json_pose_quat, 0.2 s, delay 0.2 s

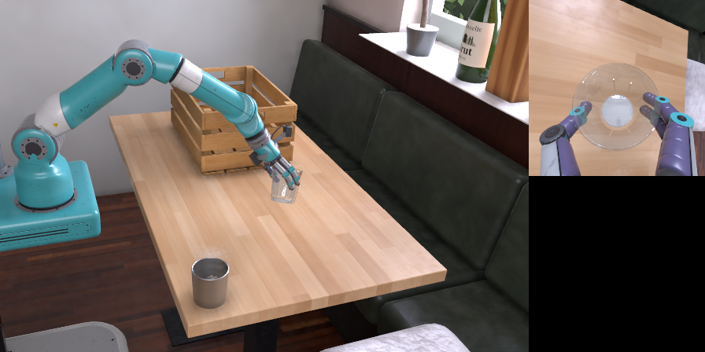R 629 -155 897, 50 -17 -85, 18 -94 29, 63, tips 0 -40 122, 10 39 123, -10 36 123. Camera 76 -1326 1600, 34 81 -47, 93 -36 6
{"arm": {"position": [0.629, -0.155, 0.897], "rotation": [0.122, 0.953, 0.126, 0.249], "gripper": 0.063, "thumb": [0.000, -0.040, 0.122], "index": [0.010, 0.039, 0.123], "middle": [-0.010, 0.036, 0.123]}}

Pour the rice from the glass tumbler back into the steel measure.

{"arm": {"position": [0.663, -0.127, 0.877], "rotation": [0.034, 0.937, 0.102, 0.331], "gripper": 0.048, "thumb": [0.000, -0.012, 0.116], "index": [0.010, 0.016, 0.120], "middle": [-0.010, 0.015, 0.119]}}
